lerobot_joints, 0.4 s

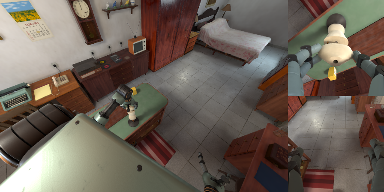R joints -52 0 126 -39 -18 135, 328 -298 279, 85 -18 -50, -23 -97 -3, 126, tips 0 -75 146, 12 74 147, -12 74 147. L joints -5 23 116 19 -102 -46, 406 318 285, 12 8 -99, -57 82 0, 59, tips 0 40 145, 12 -36 147, -12 -36 146. Torso joints 864. Base. Head 30 52. Camera 116 13 941, 53 32 -78, 50 -87 -1
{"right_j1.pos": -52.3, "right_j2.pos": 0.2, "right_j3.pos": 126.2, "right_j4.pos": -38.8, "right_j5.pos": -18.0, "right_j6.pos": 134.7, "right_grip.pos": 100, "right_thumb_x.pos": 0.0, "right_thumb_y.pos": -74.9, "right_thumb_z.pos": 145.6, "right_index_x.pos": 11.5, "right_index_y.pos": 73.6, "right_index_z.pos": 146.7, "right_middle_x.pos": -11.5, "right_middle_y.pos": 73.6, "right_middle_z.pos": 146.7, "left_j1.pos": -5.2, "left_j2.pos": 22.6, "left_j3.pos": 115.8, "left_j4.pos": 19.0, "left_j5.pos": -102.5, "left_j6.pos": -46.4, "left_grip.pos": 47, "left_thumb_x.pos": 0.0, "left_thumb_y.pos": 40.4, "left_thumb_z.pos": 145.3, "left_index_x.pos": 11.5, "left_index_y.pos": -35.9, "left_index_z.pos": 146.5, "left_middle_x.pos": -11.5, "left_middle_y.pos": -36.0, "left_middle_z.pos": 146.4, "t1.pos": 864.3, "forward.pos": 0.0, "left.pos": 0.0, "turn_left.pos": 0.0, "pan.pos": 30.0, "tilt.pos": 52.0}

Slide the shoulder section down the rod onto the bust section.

{"right_j1.pos": -52.3, "right_j2.pos": 0.2, "right_j3.pos": 126.2, "right_j4.pos": -38.8, "right_j5.pos": -18.0, "right_j6.pos": 134.7, "right_grip.pos": 100, "right_thumb_x.pos": 0.0, "right_thumb_y.pos": -74.9, "right_thumb_z.pos": 145.6, "right_index_x.pos": 11.5, "right_index_y.pos": 73.6, "right_index_z.pos": 146.7, "right_middle_x.pos": -11.5, "right_middle_y.pos": 73.6, "right_middle_z.pos": 146.7, "left_j1.pos": -5.8, "left_j2.pos": 21.4, "left_j3.pos": 113.9, "left_j4.pos": 17.5, "left_j5.pos": -100.1, "left_j6.pos": -47.5, "left_grip.pos": 35, "left_thumb_x.pos": 0.0, "left_thumb_y.pos": 18.4, "left_thumb_z.pos": 141.2, "left_index_x.pos": 11.5, "left_index_y.pos": -17.9, "left_index_z.pos": 143.5, "left_middle_x.pos": -11.5, "left_middle_y.pos": -19.0, "left_middle_z.pos": 143.3, "t1.pos": 864.3, "forward.pos": -0.2, "left.pos": 0.0, "turn_left.pos": 0.0, "pan.pos": 29.9, "tilt.pos": 52.0}
